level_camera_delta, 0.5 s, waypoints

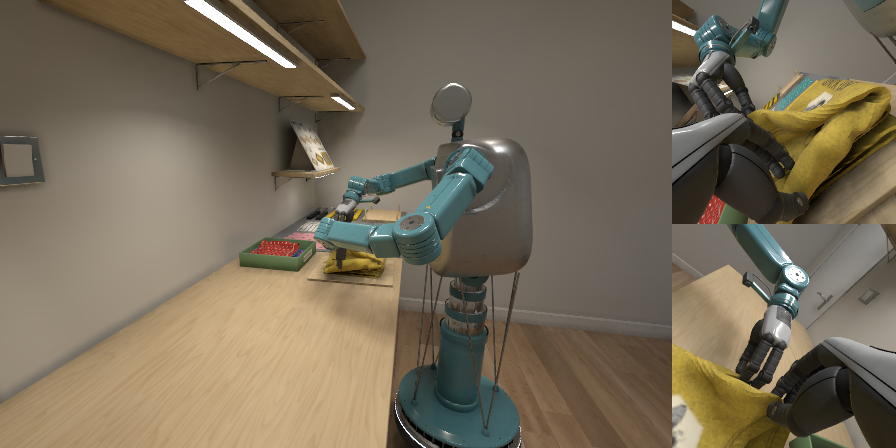R 25 302 1158, -12 97 -20, -51 -24 -83, 0, tips 16 41 123, 21 56 124, 4 56 124. L 21 371 1069, 5 93 37, -14 37 -92, 28, tips 15 -25 124, 21 -68 125, 4 -69 125. Base. Camera 1220, 0 22 98, 100 -1 0

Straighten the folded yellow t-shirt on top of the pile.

R500500500500500500499t500508497i500494498m500498499 L501498505500500500488t500495500i500507500m500508500 B500499500
